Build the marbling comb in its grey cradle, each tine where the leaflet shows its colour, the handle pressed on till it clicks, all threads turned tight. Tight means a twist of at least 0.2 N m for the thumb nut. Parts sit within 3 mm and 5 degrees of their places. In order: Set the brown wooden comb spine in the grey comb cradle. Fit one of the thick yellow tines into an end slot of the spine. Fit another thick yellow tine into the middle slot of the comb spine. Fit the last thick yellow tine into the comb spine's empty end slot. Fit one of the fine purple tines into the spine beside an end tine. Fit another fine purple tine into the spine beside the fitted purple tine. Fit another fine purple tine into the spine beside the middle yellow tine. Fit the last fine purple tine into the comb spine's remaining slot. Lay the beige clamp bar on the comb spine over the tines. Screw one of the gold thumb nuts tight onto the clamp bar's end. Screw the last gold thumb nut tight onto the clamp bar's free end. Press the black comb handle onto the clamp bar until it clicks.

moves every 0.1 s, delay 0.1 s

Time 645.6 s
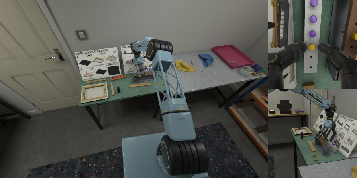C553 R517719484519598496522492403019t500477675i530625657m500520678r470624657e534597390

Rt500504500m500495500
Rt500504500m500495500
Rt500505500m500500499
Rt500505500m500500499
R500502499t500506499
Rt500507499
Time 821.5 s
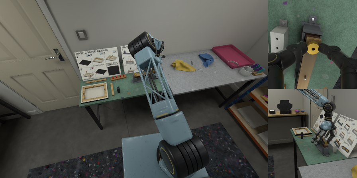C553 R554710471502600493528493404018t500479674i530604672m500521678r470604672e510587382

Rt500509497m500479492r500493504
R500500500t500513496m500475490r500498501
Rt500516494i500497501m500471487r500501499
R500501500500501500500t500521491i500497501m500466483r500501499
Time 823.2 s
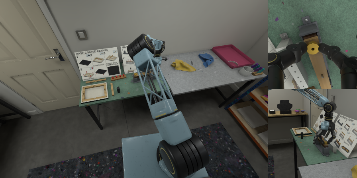C553 R554709471500600493489493401020t500478675i530594676m500522678r470595676e509589383

Rt500499500
R500501500500501500500m500500499
Rt500497500m500502500
Rt500494500i500510495m500505500r500510495
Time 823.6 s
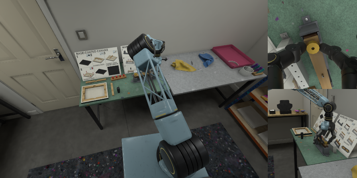C553 R554709471499600493488493401024t500476676i530594676m500524678r470595676e509589383

Rt500493500i500517491m500505500r500517491
Rt500496500i500517491m500503500r500519488
R500500500i500516489r500516489
R500495499i500514489m500499500r500514490
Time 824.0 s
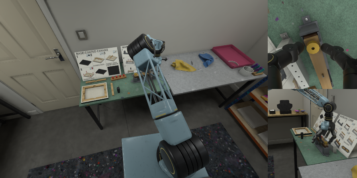C553 R554709471499600493488493401035t500470676i530611668m500528678r470612667e509589383

R498488498500499499500t500498500i500511491m500501500r500509493
R492485495501495498500t500495500m500504500r500506495
R482485490502489497500i500504497
R470490482502482495500
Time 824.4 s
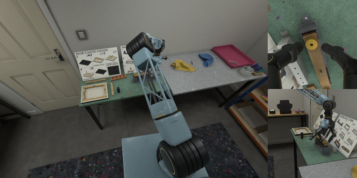C553 R550704469502600495495495400040t500467676i530624658m500531678r470623658e504583379

R461495476503476492500
R456500472504472490500r500501499e449476464
R453501470504470490500e450477460
R453501469503470490500
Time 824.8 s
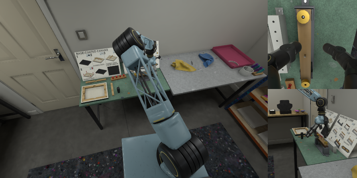C553 R536702460513599502528498404043t500465676i530625657m500532678r470624657e486573365

R453501469504470490500
R453501469504470491500
R454501469505470491500
R454502470506470493500
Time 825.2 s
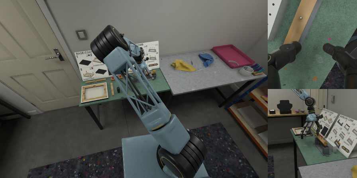C553 R516702447522596516567497426043t500465676i530625657m500532678r470625657e472563348

R455502469508471495500
R456501469509471497500
R456502469509471498500
R456502470510471498500
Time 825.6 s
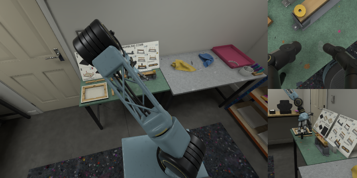C553 R494702434516591539594498466043t500465676i530625657m500532678r470625657e471550335

R457502470510470499500
R457502470509470499500
R458503471509471500500e524484504
R461508474508475500500e514494506
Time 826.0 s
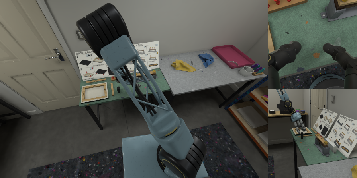C553 R475703421498584555600497509043t500465676i530625657m500532678r470625657e480541334

R467513478506481501500
R479518486504489501500
R489518492502494501500
R495512497
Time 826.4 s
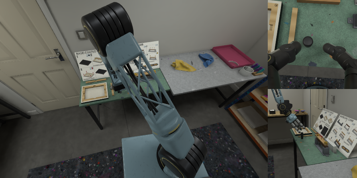C553 R465708415487580559596495528043t500465676i530625657m500532678r470625657e479545337

hold
hold
hold
R499506503
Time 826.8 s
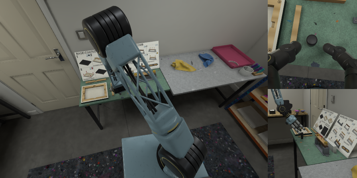C553 R464709415486580559596496529043t500465676i530625657m500532678r470625657e480545338

R499511507
R498515509
R498517509
R498516508
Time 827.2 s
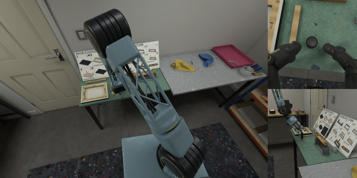C553 R463714417486580559596496529043t500465676i530625657m500532678r470625657e478550342

R499516506
R499513505
R499512504499500501500
R499510502
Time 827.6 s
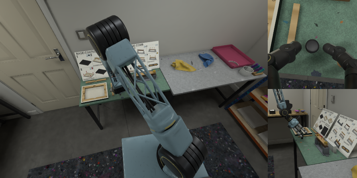C553 R463720420486580559596496529043t500465676i530625657m500532678r470625657e478555347

R500507502500500500500
hold
hold
Rt500501500m500498500
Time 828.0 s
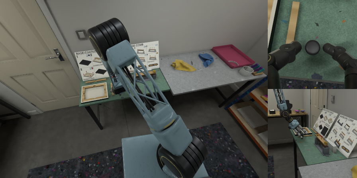C553 R463722421485580558596496529043t500465676i530625657m500532678r470625657e478557348

Rt500505500m500494500
hold
Rt500505500m500494500
Rt500505500m500494500
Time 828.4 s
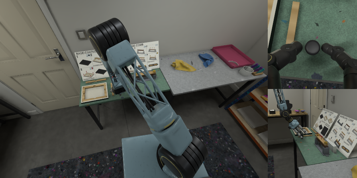C553 R463722421485580558596496529035t500469676i530625657m500527678r470625657e477557348

Rt500505500m500494500
Rt500504500m500494500
Rt500501500m500499499
Rt500509497i500498502m500484494r500497503
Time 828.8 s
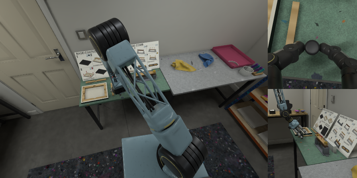C553 R463722421485580558596496529026t500473676i530625657m500523679r470625657e477557348

Rt500520492i500495505m500469485r500494505
Rt500528488i500491507m500459478r500493506
Ri500491507r500492506
Ri500492506m500460479r500492506
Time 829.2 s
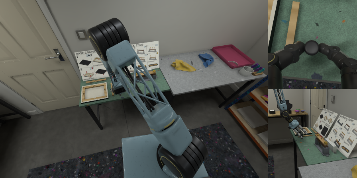C553 R463722421485580558596496529022t500475675i530616664m500521677r470618662e477557348

Ri500492505r500492506
Ri500492505r500492505
Ri500492505r500492505
R500498500i500492505r500492505
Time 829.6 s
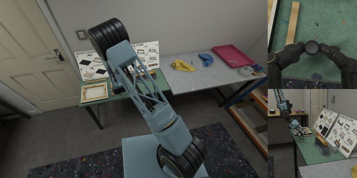C553 R463722421485580558596496529022t500475675i530608669m500520677r470609668e477557348

R500494500i500492505r500492505e500492493
R500489500i500492504r500492505e501488490
R500486500r500493504
R501486500
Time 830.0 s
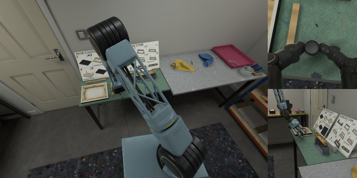C553 R463718421485580558596497529022t500475675i530598675m500520677r470599675e478553345

R501489500i500497501r500498501
hold
R500499500
hold
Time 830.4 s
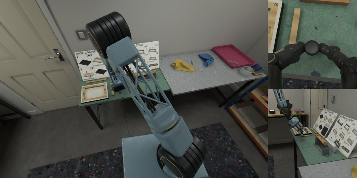C553 R463714421485580558596497529022t500475675i530595676m500520677r470597676e479551343

hold
R511498506
R523494513
R536490519
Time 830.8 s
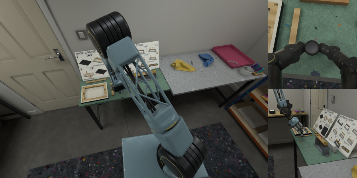C553 R467713423486580558596496529022t500475675i530595676m500520677r470597676e483549345

R543488522
R546487525e545486516
R548487527e546487515
R548486527e548487513
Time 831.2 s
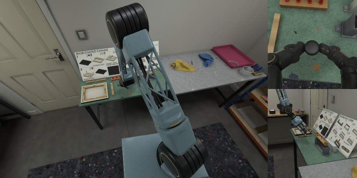C553 R483708432486580558596496529022t500475675i530595676m500520677r470597676e500545353

R548486526
R549486525
R548486526
R549486526
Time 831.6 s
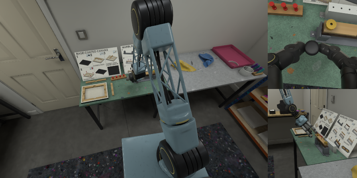C553 R504702443486580558596496529022t500475675i530595676m500520677r470597676e521541357

R548487526
R547487525e550495502
R543487523
R534490518
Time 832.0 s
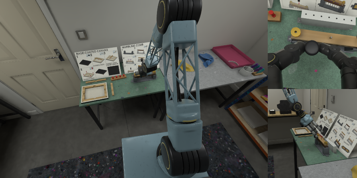C553 R526696454486580558596496529022t500475675i530595676m500520677r470597676e542540359

R524494513
R512497507
hold
hold
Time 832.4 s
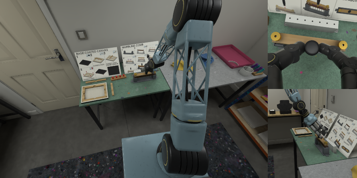C553 R532694458485580558596497529022t500475675i530595676m500520677r470597676e550540359

hold
R499502503501500500500
R498503506
R496504509
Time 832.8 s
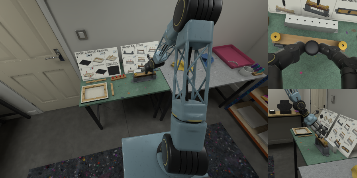C553 R532694459485580559596496529022t500475675i530595676m500520677r470597676e549541360

R495504511
R495504511
R496505508
R498504505
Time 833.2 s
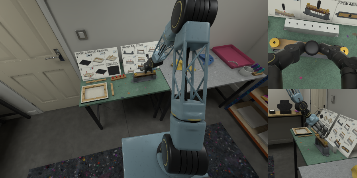C553 R530696464485580559596496529022t500475675i530595676m500520677r470597676e549543362

R499505502
R500506500
R500506500
R501505500
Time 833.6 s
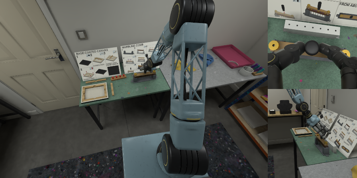C553 R530697464485580559596496529022t500475675i530595676m500520677r470597676e548545364

hold
hold
R500501500
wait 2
R500502500
R500504500
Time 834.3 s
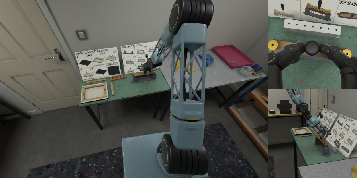C553 R530698464485580559596496529022t500475675i530595676m500520677r470597676e548545364

R500506500
R500506500
R500508500
R500510500
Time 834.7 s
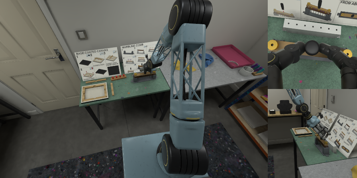C553 R530699465485579559596496529022t500475675i530595676m500521677r470597676e548546365

R501511499
R501511500
hold
hold
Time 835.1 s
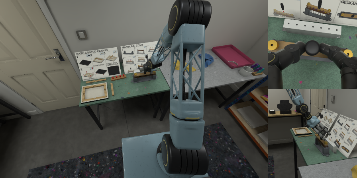C553 R530699465485579559596496529022t500476674i530595676m500521677r470597676e548546365

R500510500
R500508500
R500506500
R501503500
R501501500
R500499500
R500498500
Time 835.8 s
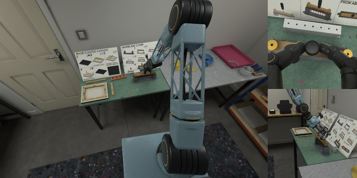C553 R530699464485580559596496529022t500475675i530595676m500521677r470597676e548546364

R500497500
hold
hold
hold
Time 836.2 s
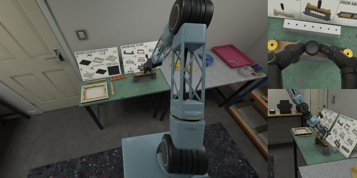C553 R530698464485580559596496529022t500475675i530595676m500521677r470597676e548545364

hold
R500502499
R500503499
R500504500
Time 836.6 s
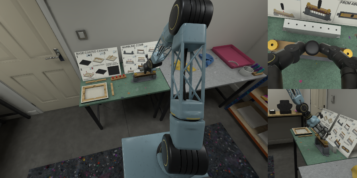C553 R530699464485580559596496529022t500475675i530595676m500521677r470597676e548545364

R500503500
hold
R500503500
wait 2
Rt500513495m500478491
Rt500501500m500499500
Rt500499500m500501500
hold
Rt500499500
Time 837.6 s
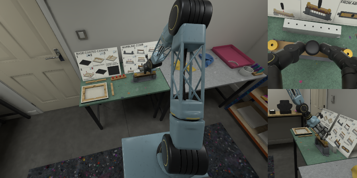C553 R530699464485580559596496529026t500473675i530595676m500523678r470597676e548546365

Rt500499500m500500499
Rt500495500i500502499m500504500r500502499
Rt500489500i500515492m500511500r500514492
Rt500489501i500517491m500511501r500520487
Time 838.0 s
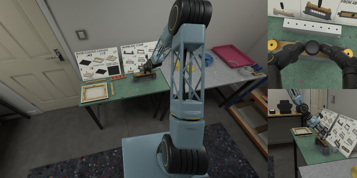C553 R530699464485580559596496529034t500469675i530598674m500527678r470600674e548546365

Rt500494501i500516490m500507501r500520486
Rt500499500i500515489m500502500r500514490
Rt500501500i500513490r500509493
R500498499i500509493r500505496
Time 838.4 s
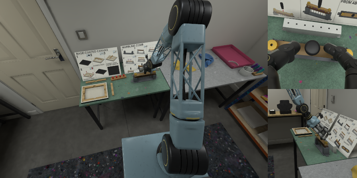C553 R530699464485580559596496529047t500463676i530619661m500534678r470622659e548546365

R501493497i500506496r500502498
R502486494r500503497
R503478489
R503471485r500504496
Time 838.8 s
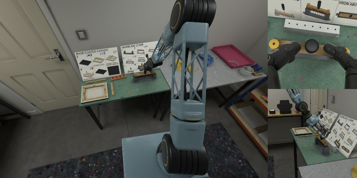C553 R531692461485579559596496529046t500464676i530625657m500533678r470622660e549541360

R505464480
R506461477
R506461476
R505467479
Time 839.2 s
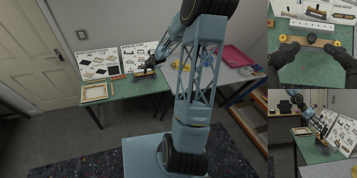C553 R533675451486579559596496529046t500464676i530625657m500533678r470622659e553528346

R504475484
R502486491
R501495497
hold
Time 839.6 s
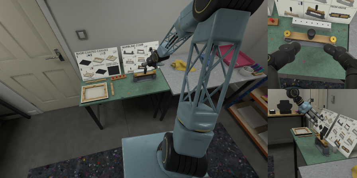C553 R534670448486579559596496529046t500464676i530625657m500533678r470622659e556523339

hold
hold
hold
hold
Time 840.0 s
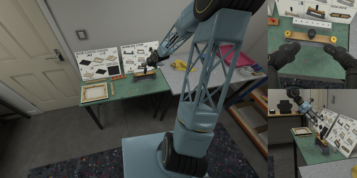C553 R534670448485580559596496529046t500464676i530625657m500533678r470622659e556523339

hold
hold
hold
hold
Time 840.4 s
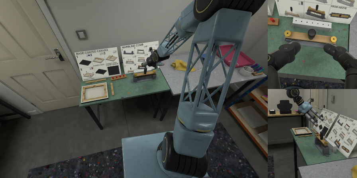C553 R534670448485580559596496529046t500464676i530625657m500533678r470622659e556523339

hold
hold
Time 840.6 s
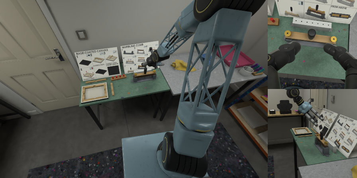C553 R534670448485580559596496529046t500464676i530625657m500533678r470622659e556523339

hold
hold
hold
hold
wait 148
done
